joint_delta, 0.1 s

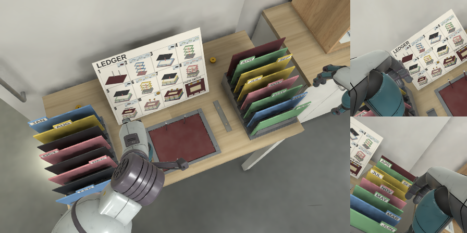R joints 103 74 -51 108 70 -76 31, 735 -457 326, 14 -1 -99, 99 -1 14, 79, tips 22 4 154, 34 104 155, 9 104 155. L joints 116 43 -64 106 60 -93 56, 783 143 335, 6 0 -100, -100 0 -6, 79, tips 21 -4 154, 34 -103 155, 9 -104 154. Torso joints 425. Base. Camera 539 125 1114, 35 -13 -93, -36 -93 -1

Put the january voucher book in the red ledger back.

R499500499500499501500482t500510500i500489500m500489500 L484565517521519527461482t500490500i500511500m500511500 T501 B500500500
